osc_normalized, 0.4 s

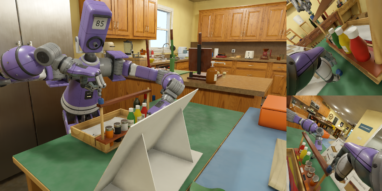R 543 -119 242, 9 32 -94, 55 77 32, 0, tips 21 44 80, 18 45 124, 6 44 75, -10 41 66. L 560 133 42, 1 -7 -100, -5 100 -7, 34, tips 15 -22 125, 24 -71 125, 6 -72 125, -10 -40 66. Base. Camera 1218 -372 424, -80 54 -26, 56 83 1

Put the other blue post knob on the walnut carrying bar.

[-0.203, 0.041, 0.113, -0.003, -0.009, 0.108, 1.00, 0.000, 0.000, 0.000, -0.007, 0.018, 0.007, 0.000, 0.000, 0.000, 0.000, 0.000, 0.000, 0.003, 0.000, -0.094, -0.003, 0.013, -0.001, 0.29, 0.000, 0.000, 0.000, 0.000, 0.000, 0.000, 0.000, 0.000, 0.000, 0.000, 0.000, 0.000, 0.000, 0.000, 0.000]
